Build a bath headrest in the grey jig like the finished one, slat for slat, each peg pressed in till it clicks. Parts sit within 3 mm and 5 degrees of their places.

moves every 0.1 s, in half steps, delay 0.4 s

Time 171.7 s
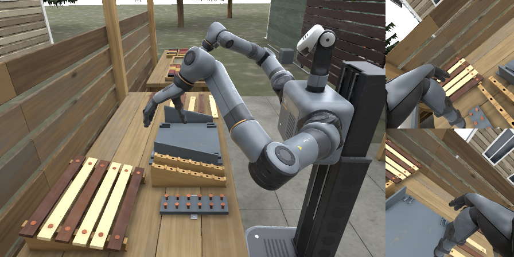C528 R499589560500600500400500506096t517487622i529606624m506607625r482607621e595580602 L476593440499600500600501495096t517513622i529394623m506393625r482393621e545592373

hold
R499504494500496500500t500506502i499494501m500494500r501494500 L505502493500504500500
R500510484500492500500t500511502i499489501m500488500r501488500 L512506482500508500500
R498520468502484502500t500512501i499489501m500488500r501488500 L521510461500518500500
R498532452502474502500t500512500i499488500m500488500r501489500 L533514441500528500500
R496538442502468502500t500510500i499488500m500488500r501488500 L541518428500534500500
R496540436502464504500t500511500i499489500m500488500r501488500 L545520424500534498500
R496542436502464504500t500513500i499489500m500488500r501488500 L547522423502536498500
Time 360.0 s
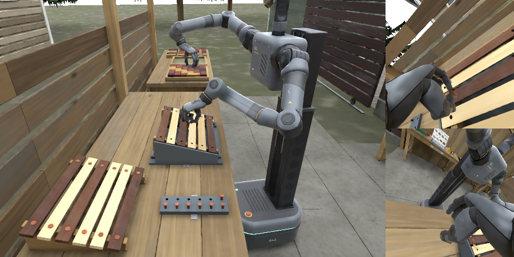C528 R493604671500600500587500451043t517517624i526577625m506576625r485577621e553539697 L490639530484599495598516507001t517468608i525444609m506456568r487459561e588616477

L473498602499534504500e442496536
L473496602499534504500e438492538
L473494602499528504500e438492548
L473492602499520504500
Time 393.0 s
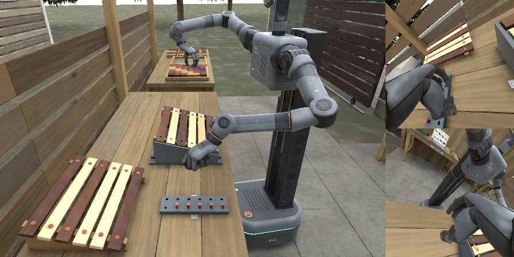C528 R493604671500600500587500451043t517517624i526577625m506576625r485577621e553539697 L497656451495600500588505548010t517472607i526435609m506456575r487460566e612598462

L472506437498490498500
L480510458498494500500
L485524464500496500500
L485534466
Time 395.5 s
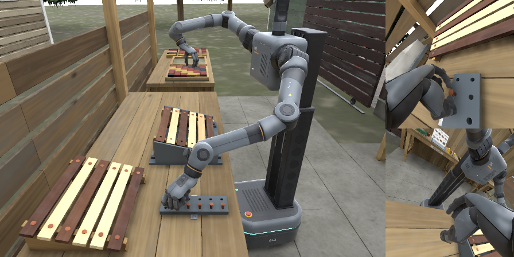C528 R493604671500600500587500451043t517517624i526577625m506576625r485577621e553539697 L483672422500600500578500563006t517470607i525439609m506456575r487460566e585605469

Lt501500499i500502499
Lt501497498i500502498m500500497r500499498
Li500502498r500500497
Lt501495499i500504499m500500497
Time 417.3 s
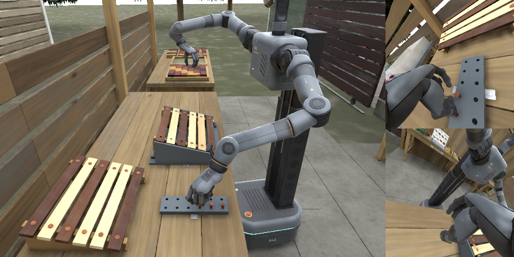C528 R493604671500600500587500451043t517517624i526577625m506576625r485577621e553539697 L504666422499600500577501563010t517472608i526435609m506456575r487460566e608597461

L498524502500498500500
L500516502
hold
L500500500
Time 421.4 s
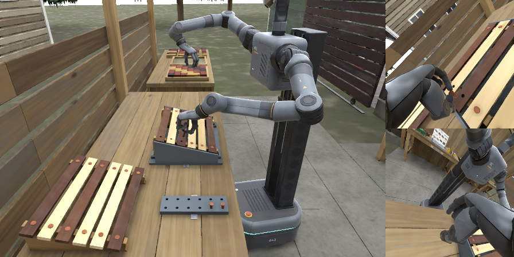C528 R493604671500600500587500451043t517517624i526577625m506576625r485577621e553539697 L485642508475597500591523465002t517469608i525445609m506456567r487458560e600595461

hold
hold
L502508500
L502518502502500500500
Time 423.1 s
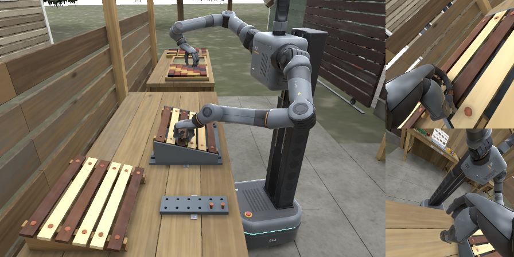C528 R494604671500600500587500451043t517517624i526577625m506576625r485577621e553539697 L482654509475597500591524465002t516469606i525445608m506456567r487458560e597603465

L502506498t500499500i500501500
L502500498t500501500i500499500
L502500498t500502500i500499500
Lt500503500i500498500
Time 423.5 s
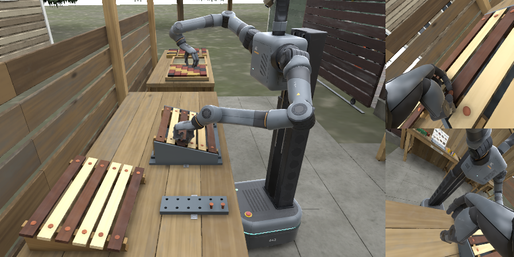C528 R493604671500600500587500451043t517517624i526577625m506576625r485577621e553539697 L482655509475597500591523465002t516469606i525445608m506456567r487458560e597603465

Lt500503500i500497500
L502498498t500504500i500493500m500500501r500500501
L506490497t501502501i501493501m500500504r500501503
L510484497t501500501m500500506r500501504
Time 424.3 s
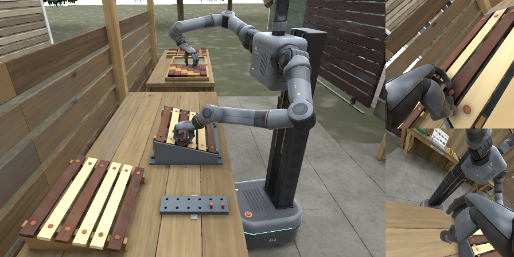C528 R493604671500600500587500451043t517517624i526577625m506576625r485577621e553539697 L483654508476597500591523465010t516473607i525437609m506456570r487459562e599602464

L496508499r500500501
L496514501
L496522501
L496530499
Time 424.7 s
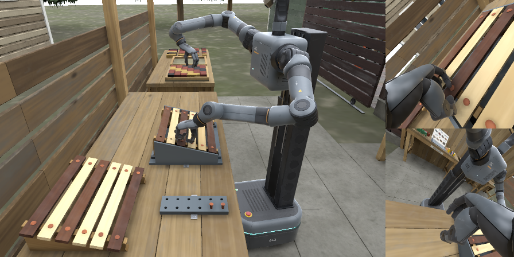C528 R493604671500600500587500451043t517517624i526577625m506576625r485577621e553539697 L486654506483599497593515465010t517472607i526436609m506456574r487460566e597599463

L498530496i500497503
L499526496499500496500i500496504
Li500494506
Li500493506
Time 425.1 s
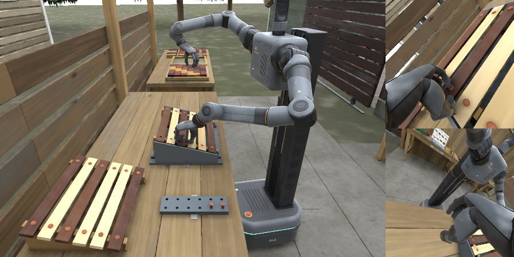C528 R493604671500600500587500451043t517517624i526577625m506576625r485577621e553539697 L484655506482598497592516465009t517472607i525438606m506456575r487460567e597600464

L503522496i500492507
L505510495i500491508
L511494491i500491508
L518480467499494496500i500491506
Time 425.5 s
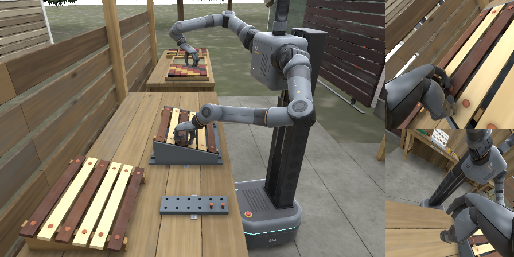C528 R493604671500600500587500451043t517517624i526577625m506576625r485577621e553539697 L484655506481598497592516465008t517472607i525439605m506456575r487460567e596600464

L525470440499490496500
L529472426502482498500i500502498e539446477
L532484417504472498500i499505496
L531494415503466496500i499505496
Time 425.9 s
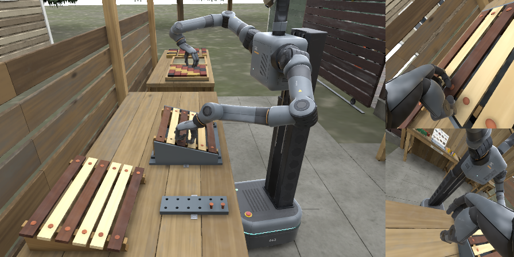C528 R493604671500600500587500451043t517517624i526577625m506576625r485577621e553540697 L486653503483599497593515467012t517472607i526430613m506456575r487460567e599597462

L528498420503466496500i500503498
L524500420503464496500
L526502420503464496500
L528500420503464496500
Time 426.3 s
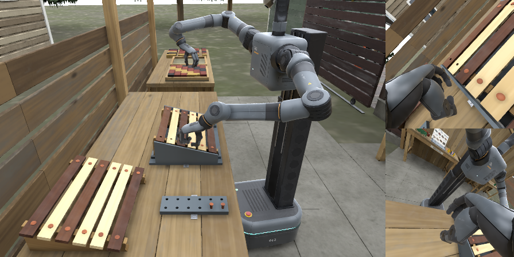C528 R493604671500600500587500451043t517517624i526577625m506576625r485577621e553540697 L493649486486599496598513485011t517472607i526433609m506456575r487460567e608588458

L526500422501466496500
L526500424501466496500
L526500422503464496500
L526500420503464496500
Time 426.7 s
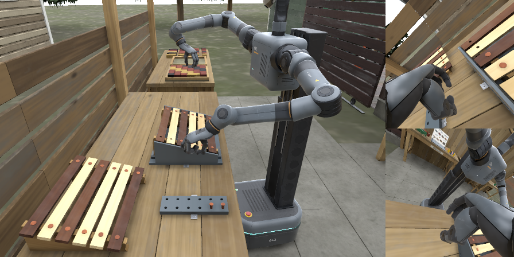C528 R493604671500600500587500451043t517517624i526577625m506576625r485577621e553540697 L499649468490599497599510512010t517472607i526435609m506456575r487460567e615584458

L526500422503466496500
L526500422503464496500
L528502420503464496500e504492499
L528516418501468496500e500498500
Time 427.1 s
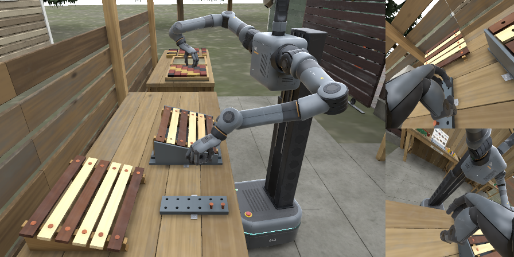C528 R493604671500600500587500451043t517517624i526577625m506576625r485577621e553540697 L505649451494600497592506538010t517472607i526435609m506456575r487460567e619582458

L528532418501474496500
L523554430502482498500
L519568445500490498500
L510562470
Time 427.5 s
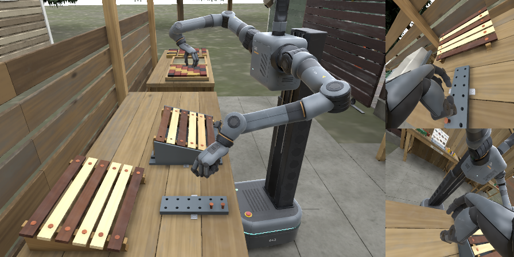C528 R493604671500600500587500451043t517517624i526577625m506576625r485577621e553539697 L511650433498600499580502560010t517472607i526435609m506456575r487460567e619581458

L503542490
L502520500
L500506502
hold
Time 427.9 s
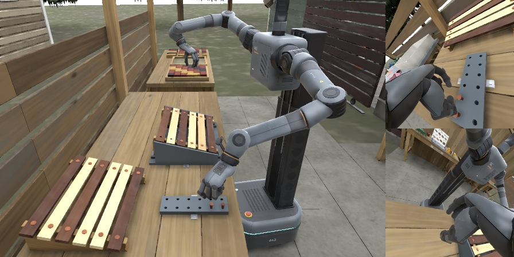C528 R493604671500600500587500451043t517517624i526577625m506576625r485577621e553539697 L515663421500600500574500567010t517472607i526435609m506456575r487460567e618589459

L500500500
hold
hold
hold
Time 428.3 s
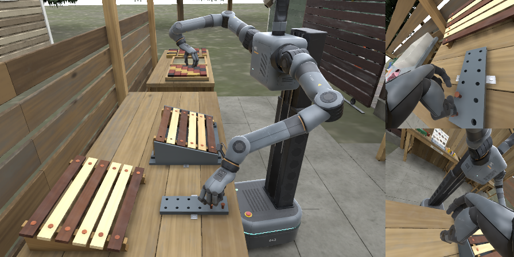C528 R493604671500600500587500451043t517517624i526577625m506576625r485577621e553539697 L515666421500600499574501567010t517472607i526435609m506456575r487460567e617591460

L498510502
L497524504500498500500
L496530502
L498526502
L498514500
hold
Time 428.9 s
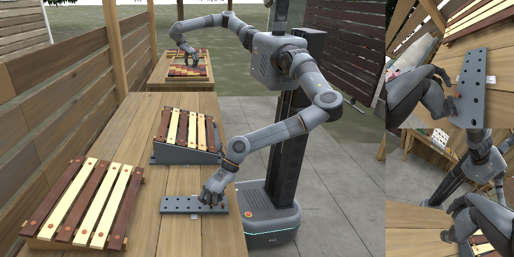C528 R493604671500600500587500451043t517517624i526577625m506576625r485577621e553539697 L514667422500600500574501567010t517472607i526435609m506456575r487460567e617593460

hold
Lt501499500i500503500
Lt500497500i499505500
hold
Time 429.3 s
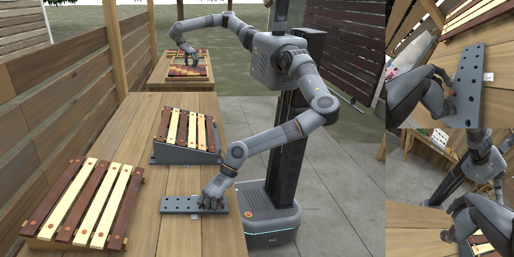C528 R493604671500600500587500451043t517517624i526577625m506576625r485577621e553539697 L514672422500600500573501568010t517472607i526435609m506456575r487460567e616595461

Lt500497500i500505500
Li499505500
Lt500498500i499505500
Lt500497500i500505500
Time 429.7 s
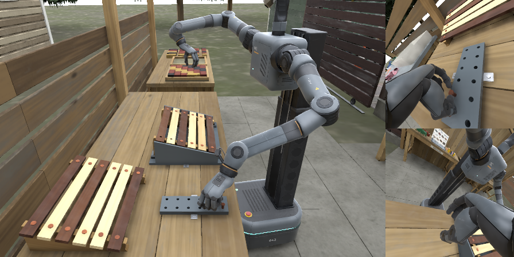C528 R493604671500600500587500451043t517517624i526577625m506576625r485577621e553539697 L514672422500600499573501568006t517470607i525439609m506456575r487460567e616595461

Lt500500499i500501499
Lt501498498i500502497m500500498r500500498
Lm500500497r500500497
Lt501495499i500504499m500500497
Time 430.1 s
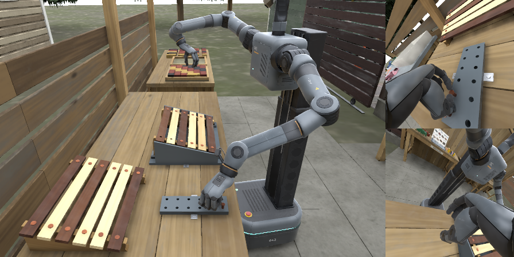C528 R493604671500600500587500451043t517517624i526577625m506576625r485577621e553539697 L514671422500600499573501568002t517468608i525444610m506456575r487460567e616595461

Lm500500497r500500497
Lm500500497
Lm500500497r500499498
Lr500499498
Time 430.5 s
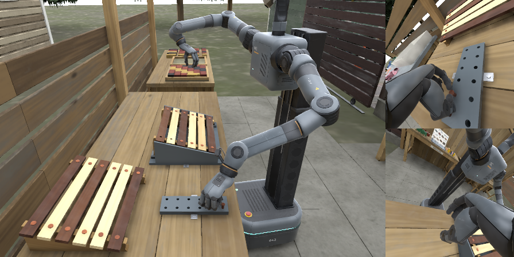C528 R493604671500600500587500451043t517517624i526577625m506576625r485577621e553539697 L514672422500600499573501568002t517468607i525444608m506456572r487460564e616595461

L502500500
L500486502
L497468506500502500500
L487452528498512502500
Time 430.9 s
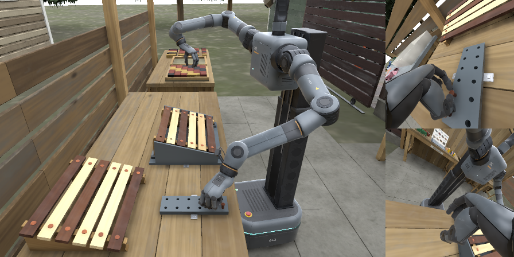C528 R493604671500600500587500451043t517517624i526577625m506576625r485577621e553539697 L514671422499600499573501568001t517468608i525444609m506456569r487459561e616595461

L475450556499522504500
L466458577497528506500e501476492
L459464588497532506500
L458468592497534506500
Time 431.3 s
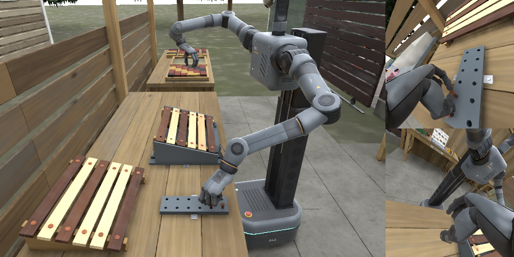C528 R493604671500600500587500451043t517517624i526577625m506576625r485577621e553539697 L513666425499600499576502565001t517468608i525444609m506456568r487459561e617592460

L456470594497536506500
L458470592497534506500
L456468592497534508500
L458470592497534506500
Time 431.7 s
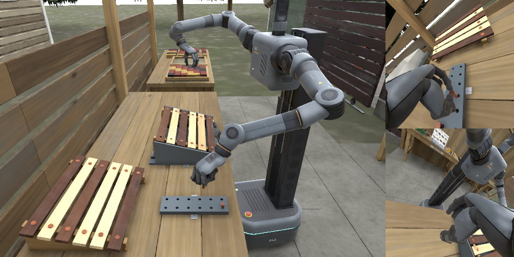C528 R493604671500600500587500451043t517517624i526577625m506576625r485577621e553539697 L504657443494600497589507546001t517468608i525444609m506456568r487459561e617588459

L458470592497536506500
L458470592497536506500
L458470594497534508500
L458470594497534508500
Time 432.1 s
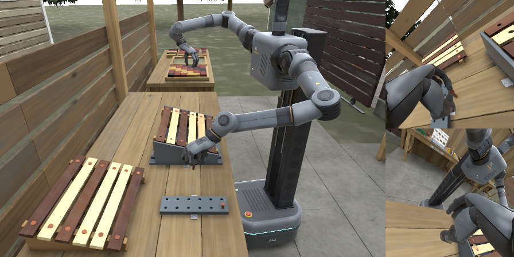C528 R493604671500600500587500451043t517517624i526577625m506576625r485577621e553539697 L495650464488599496597513521001t517468608i525444609m506456568r487459561e612589459

L458470592497534506500
L458470592497534506500e446500503
L457472590497534506500
L462480578497530506500
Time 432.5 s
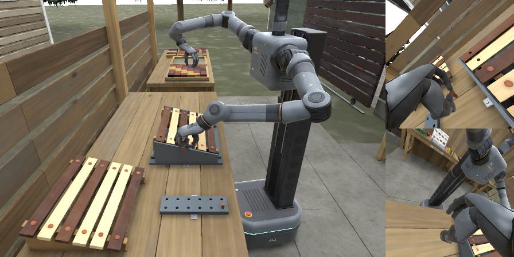C528 R493604671500600500587500451043t517517624i526577625m506576625r485577621e553539697 L485644484482598497598518494001t517468608i525444609m506456568r487459561e604591459

L468494563499524504500
L477514537499514504500
L486526514500506502500
L494520503
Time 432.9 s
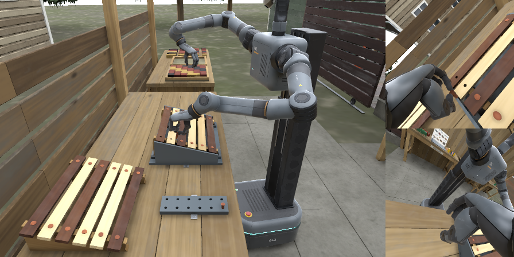C528 R493604671500600500587500451043t517517624i526577625m506576625r485577621e553540697 L476638503477597499593522470001t517468608i525444609m506456568r487459561e592592461

hold
hold
hold
hold
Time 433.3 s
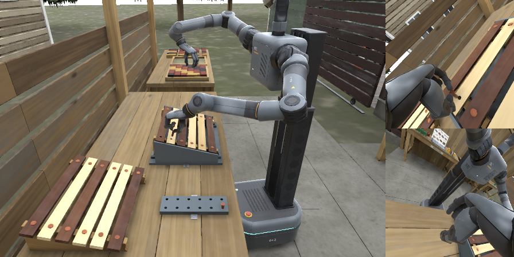C528 R493604671500600500587500451043t517517624i526577625m506576625r485577621e553540697 L472642509476597500590523463001t517468608i525444609m506456568r487459561e588596463

L500508500502500500500
L498516500504500499500
L494518499
L492516497
L494516499
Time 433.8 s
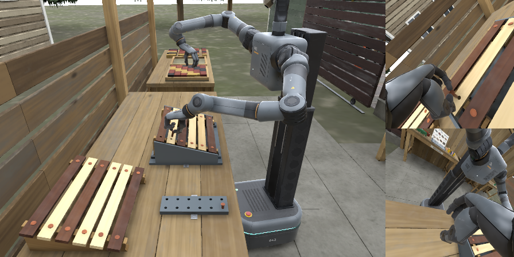C528 R493604671500600500587500451043t517517624i526577625m506576625r485577621e553540697 L472643509475597501590523464001t517468608i525444609m506456568r487459561e588596463

L496518499498500500500
L496520499496500501500
L496524499
L494532499
